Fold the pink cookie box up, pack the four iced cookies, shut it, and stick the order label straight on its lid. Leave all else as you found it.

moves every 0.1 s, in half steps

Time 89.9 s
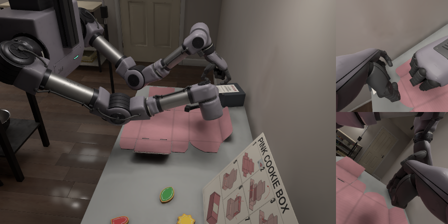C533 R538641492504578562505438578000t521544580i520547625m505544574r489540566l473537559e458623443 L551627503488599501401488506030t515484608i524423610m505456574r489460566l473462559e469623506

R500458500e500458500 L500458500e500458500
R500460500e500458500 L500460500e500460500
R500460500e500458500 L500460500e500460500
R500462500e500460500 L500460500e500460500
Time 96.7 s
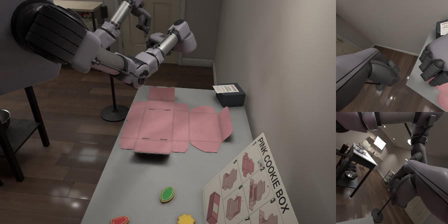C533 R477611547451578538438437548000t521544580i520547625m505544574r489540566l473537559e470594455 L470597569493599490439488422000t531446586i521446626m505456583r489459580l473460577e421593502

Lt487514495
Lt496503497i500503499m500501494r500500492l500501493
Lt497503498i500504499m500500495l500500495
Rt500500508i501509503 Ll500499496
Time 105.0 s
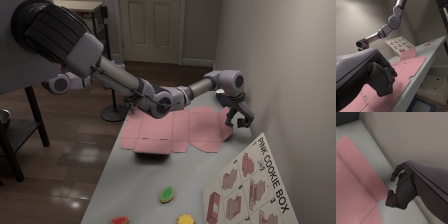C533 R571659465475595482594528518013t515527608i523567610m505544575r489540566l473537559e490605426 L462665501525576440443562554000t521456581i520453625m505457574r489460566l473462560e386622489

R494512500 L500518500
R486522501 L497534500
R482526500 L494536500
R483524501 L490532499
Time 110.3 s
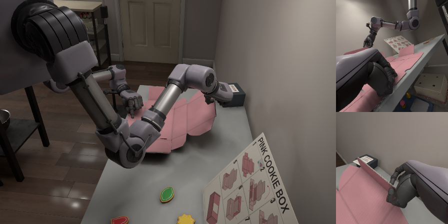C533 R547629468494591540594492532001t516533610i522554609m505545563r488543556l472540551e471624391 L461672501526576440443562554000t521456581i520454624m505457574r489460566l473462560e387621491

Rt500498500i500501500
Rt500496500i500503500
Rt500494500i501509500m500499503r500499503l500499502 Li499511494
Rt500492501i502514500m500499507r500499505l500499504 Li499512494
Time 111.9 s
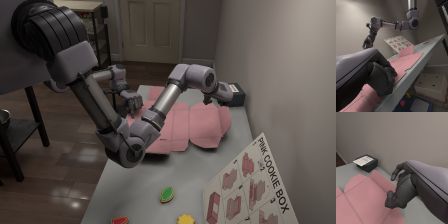C533 R547629468494591540594492532016t516525609i523569610m505543574r489540566l473538559e471624392 L461672501526575440443562554000t521456580i520452625m505457574r489460566l473462560e387621491

R497502500
hold
Li499513494
L493514499i499514493
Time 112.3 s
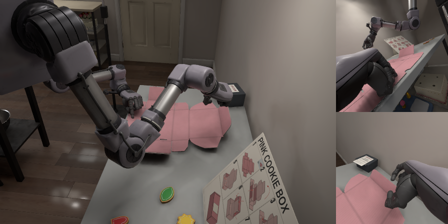C533 R547630468494591540594492532016t516525609i523569610m505543574r489540566l473538559e471624392 L462671501526575440443562554000t521456580i520454624m505457574r489460566l473462560e387621491

R498490499
R498472499 Li499513494
R506482490496498507500t500495500i501504500
R516520475487492518500t500491500i501508500
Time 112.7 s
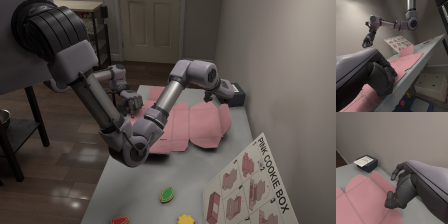C533 R547626467492592539594494532018t516524609i523570610m505543574r489540566l473538559e474623391 L461672501526576440443562554000t521456580i520453625m505457574r489460566l473462560e387621491

R524548460481490526500
R522558456477492527500 Li499513494
R521560454477492527500
R519560453478492529500 Li499512495
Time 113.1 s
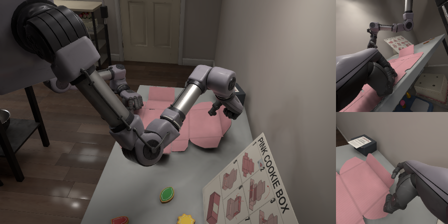C533 R552640456469593521590521538029t516516609i524577610m505543574r489540566l473538559e484617387 L461672501526576440443562554000t521456580i520454624m505457574r489460566l473462560e387621491

R519562453478492529500 Li499513494
R517566459479492527500 Li499511495
R513568466482492527500 Li499512494
R510566477484492525500
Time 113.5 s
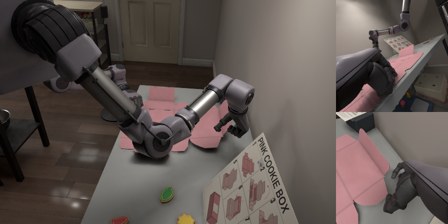C533 R555654447449586506580545539029t516516609i524577610m505543574r489540566l473538559e491613390 L461672501526576440443562554000t521456580i520452625m505457574r489460566l473462560e387621491

R508564488485492524500
R501558498487490521500
R496550502489490516500 Li499514493
R493538505491494513500 Li499514494
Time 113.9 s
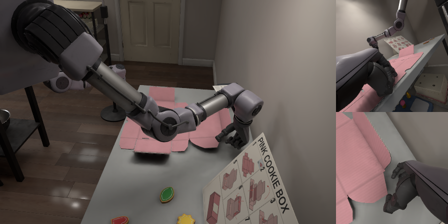C533 R555665447436577494569560539029t516516609i524577610m505543574r489540566l473538559e495609402 L461671501526575440443562554000t521456580i520452625m505457574r489460566l473462560e387621491

R492524506495496509500 Li499513494
Li499515493
Li499513494
R498500499498500499500 Li499513494
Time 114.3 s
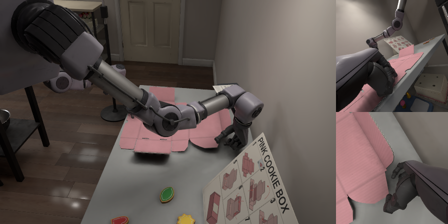C533 R554667447434575492567563539029t516516609i524577610m505543574r489540566l473538559e496607406 L461671501526576440443562554000t521456580i520453624m505457574r489460566l473462560e387621491

Li499512494
hold
R492504501505498504500
R477508499513498509500 Li499514493
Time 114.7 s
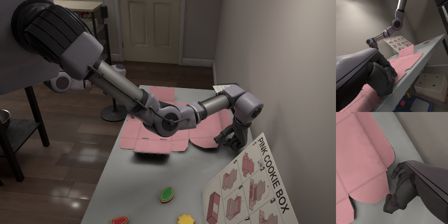C533 R553667448433574493566563541029t516516609i524577610m505543574r489540566l473538559e496607406 L461671501526575440443562554000t521456580i520452625m505457574r489460566l473462560e387621491

R469510497518498513500 Li499515493
R466510494520496514500 Li499514494
R470494498516496511500 Li499514493
R474472499509498508500
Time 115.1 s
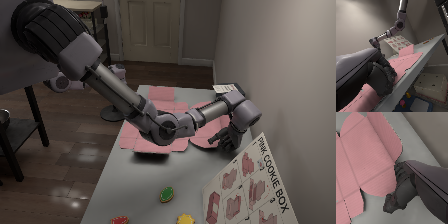C533 R546667447427568500559563551029t516516609i524577610m505543574r489540566l473538559e495610399 L461671501526575440443562554000t521456580i520453625m505457574r489460566l473462560e387621491

R479454500505500504500
R482442500 Li499515493
R479440500503498500500
R472442499505492497500
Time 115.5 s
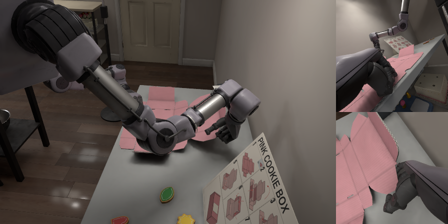C533 R542656447427568501559562552029t516516609i524577610m505543574r489540566l473538559e493611391 L461672501526575440443562554000t521456580i520453625m505457574r489460566l473462560e387621491

R462448499508488494500
R455448501512486492500
R450450500513484490500
R452452501513482490500 Li499513494
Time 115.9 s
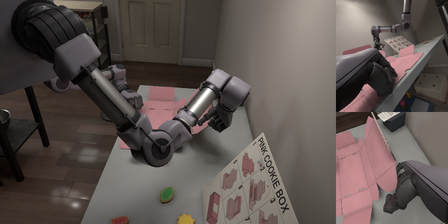C533 R533643447433574499557552564030t516516609i524578610m505543574r489540566l473538559e491612380 L461671501526575440443562554000t521456580i520453624m505457574r489460566l473462560e387621491

R452458501513480490500m500501501
R451466502515478492500
R451476505515474492500i500499500
R451486508516470493500i500499500
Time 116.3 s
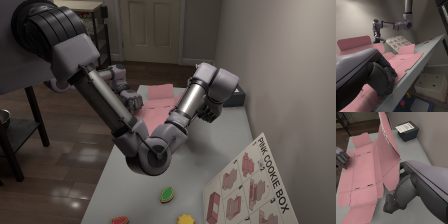C533 R523636448440580496547540579030t516516609i524577610m505544575r489540566l473538559e489611372 L461671501526575440443562554000t521456580i520454624m505457574r489460566l473462560e387621491

R454492508515468495500
R451494508515468495500i500499500 Li499512494
R450496510516468493500
R448502511518470494500
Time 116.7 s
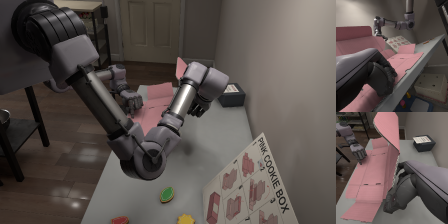C533 R513635450445583492529527592029t516516609i524576609m505544575r489540566l473538559e486613369 L461671501526576440443562554000t521456580i520453625m505457574r489460566l473462560e387621491

R450512515520472496500 Li499513494
R445524521524472497500i500501501 Li499514493
R445532524524476497500 Li499514493
R448536524521480497500i500502501
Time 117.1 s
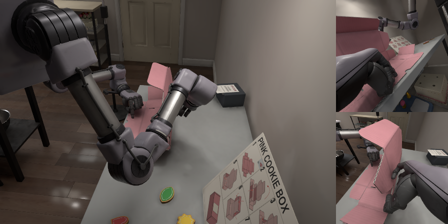C533 R502640454449586496511510599029t516516609i523575609m505544575r489540566l473538559e478618370 L461671501526575440443562554000t521456580i520453624m505457574r489460566l473462560e387621491

R454540523515486497500i500503501 Li499515493
R456544523
R461550521i500503501
R469556518i500503501 Li499513494
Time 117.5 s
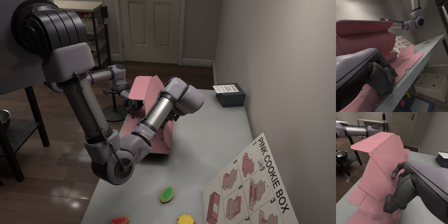C533 R493650459450586499506505600029t516516609i524577610m505544575r489540566l473538559e465624377 L461671501526575440443562554000t521456580i520453624m505457574r489460566l473462560e387621491

R480560512
R488564505
R494552500
R497524500
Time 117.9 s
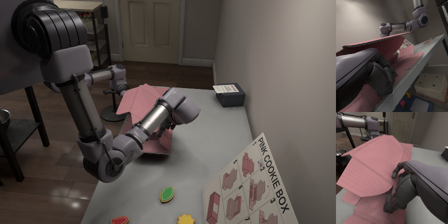C533 R491660461450586499506505600030t516516609i524577609m505544575r489540566l473538559e458627381 L461672501526576440443562554000t521456580i520453624m505457574r489460566l473462560e387621491

hold
hold
hold
R518492494i500502502
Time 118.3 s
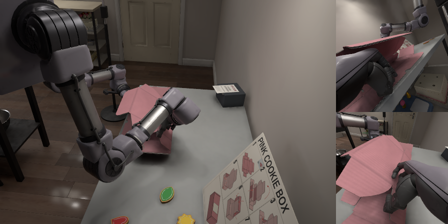C533 R492661461450586499506505600030t516516609i524577609m505544575r489540566l473538559e458627381 L461672501526576440443562554000t521456580i520453624m505457574r489460566l473462560e387621491

R542478494
R555474494
R555478494i500501501
R555488494i500500501
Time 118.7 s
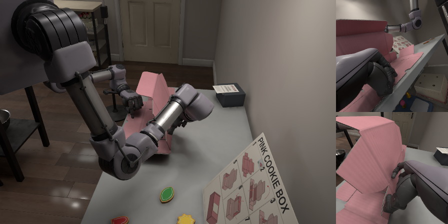C533 R502656460450586498506505600030t516516609i524578611m505544575r489540566l473538559e469624380 L461671501526576440443562554000t521456580i520453624m505457574r489460566l473462560e387621491

R558496494
R561504494i500499500 Li499512494
R556510496i500499499
R534508497
